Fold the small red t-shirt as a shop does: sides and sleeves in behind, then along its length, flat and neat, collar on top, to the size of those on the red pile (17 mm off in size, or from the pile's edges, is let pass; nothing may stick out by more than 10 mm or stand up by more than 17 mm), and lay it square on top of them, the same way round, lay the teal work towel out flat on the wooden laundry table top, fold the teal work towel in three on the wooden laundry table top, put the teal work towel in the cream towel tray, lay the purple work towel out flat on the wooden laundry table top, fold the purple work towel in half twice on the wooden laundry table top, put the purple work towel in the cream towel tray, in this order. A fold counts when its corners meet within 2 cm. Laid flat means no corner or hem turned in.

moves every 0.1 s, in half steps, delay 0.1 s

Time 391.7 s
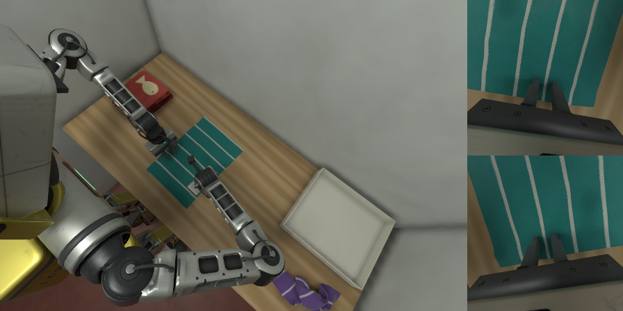C569 R477721302480596519567500575020e527648234 L447721329521596481433500426020e386629375

R500506500 L497504501502500501497
hold
R500506500498500499495 L498506499499500502497
hold
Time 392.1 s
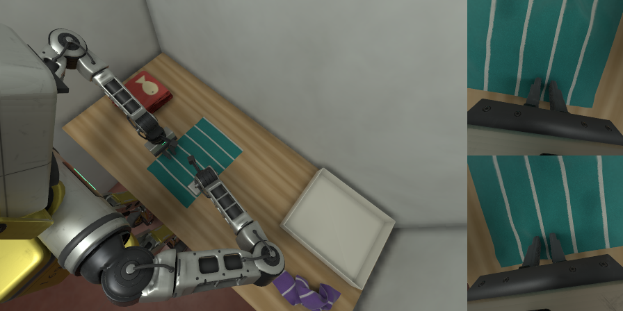C569 R477721302479596519567500575015e527648234 L447721329522596482433501426015e386628375

R501506498500500500496 L497506501499500502496
hold
R501504498500500500497 L499506502500498500497
hold
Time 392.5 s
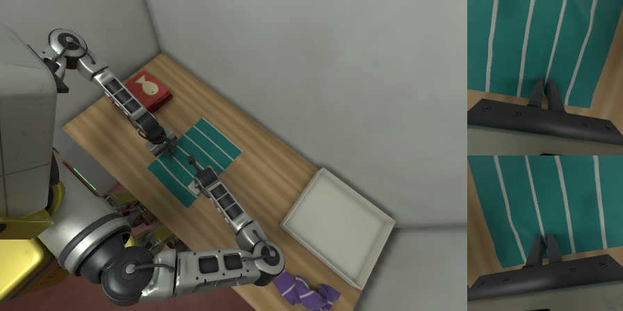C569 R477721302479596519567499575007e526648234 L447721329521596481433500426007e386629375

R501506498497500501497 L499508502
hold
R501506498498500499507
L497506501
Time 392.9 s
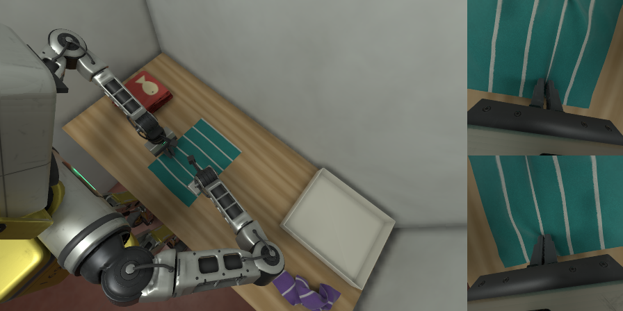C569 R477721302479596518566500575001e526648234 L447721329522596481433500426007e386629375

hold
R501504498500500500497
hold
R501506498498500499508 L499508502
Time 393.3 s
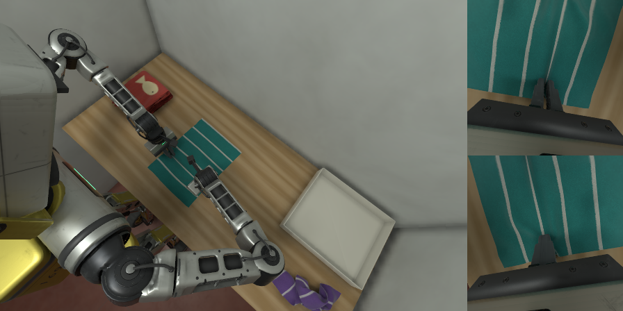C569 R477721302479596519566499575000e526648234 L447721329522596481433501426007e386629375

hold
hold
R501506498499500502497 L499506502501500503497
hold
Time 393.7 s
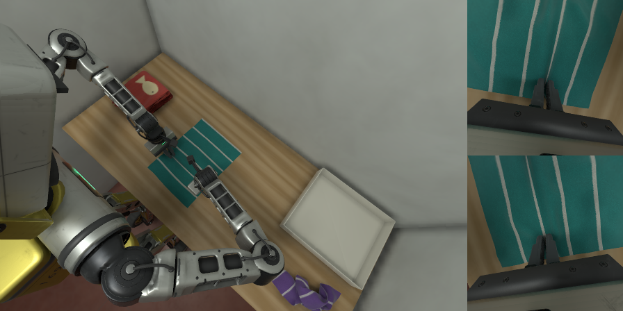C569 R477721302480596518566500575006e526648234 L447721329522596481433500425007e386629375

hold
L499508502
hold
R503506499 L499506502
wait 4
L499508502
R503508499
L499506502
hold
R503506499
hold
L499508502
hold
L499506502
hold
R503508499
hold
